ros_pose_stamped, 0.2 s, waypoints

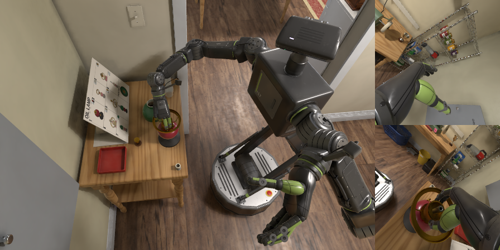R 499 -180 170, 0 -1 -100, 12 99 -1, 52, tips 16 15 124, 24 82 125, 6 82 125, -10 41 57, -21 40 52. L 438 442 679, 99 -13 3, -13 -92 38, 96, tips 15 12 123, 21 -106 124, 4 -106 125, -13 -107 122, -28 -104 102. Base. Camera 612 519 1195, -17 -52 -84, -95 33 -2
right_pose: {position: {x: 0.4991, y: -0.1798, z: 0.1698}, orientation: {x: -0.058, y: -0.998, z: 0.007, w: 0.002}}
right_gripper: {position: 0.0521}
right_thumb: {thumb_x: 0.0156, thumb_y: 0.0146, thumb_z: 0.1243}
right_index: {index_x: 0.0239, index_y: 0.0816, index_z: 0.1253}
right_middle: {middle_x: 0.0065, middle_y: 0.0819, middle_z: 0.1251}
right_ring: {ring_x: -0.0096, ring_y: 0.0408, ring_z: 0.0571}
right_little: {little_x: -0.0213, little_y: 0.0402, little_z: 0.0520}
left_pose: {position: {x: 0.4381, y: 0.4419, z: 0.6791}, orientation: {x: 0.691, y: 0.090, z: 0.694, w: 0.184}}
left_gripper: {position: 0.0960}
left_thumb: {thumb_x: 0.0150, thumb_y: 0.0120, thumb_z: 0.1231}
left_index: {index_x: 0.0211, index_y: -0.1057, index_z: 0.1242}
left_middle: {middle_x: 0.0039, middle_y: -0.1062, middle_z: 0.1253}
left_ring: {ring_x: -0.0126, ring_y: -0.1069, ring_z: 0.1215}
left_little: {little_x: -0.0281, little_y: -0.1044, little_z: 0.1022}
base: {forward: 0.0000, left: 0.0000, turn_left: 0.000}

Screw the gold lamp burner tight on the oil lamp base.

right_pose: {position: {x: 0.5001, y: -0.1798, z: 0.1691}, orientation: {x: -0.256, y: -0.967, z: 0.006, w: -0.001}}
right_gripper: {position: 0.0374}
right_thumb: {thumb_x: 0.0166, thumb_y: 0.0365, thumb_z: 0.1203}
right_index: {index_x: 0.0226, index_y: 0.0711, index_z: 0.1244}
right_middle: {middle_x: 0.0061, middle_y: 0.0702, middle_z: 0.1231}
right_ring: {ring_x: -0.0097, ring_y: 0.0409, ring_z: 0.0568}
right_little: {little_x: -0.0210, little_y: 0.0402, little_z: 0.0520}
left_pose: {position: {x: 0.4393, y: 0.4420, z: 0.6789}, orientation: {x: 0.691, y: 0.090, z: 0.694, w: 0.184}}
base: {forward: 0.0000, left: 0.0003, turn_left: 0.000}
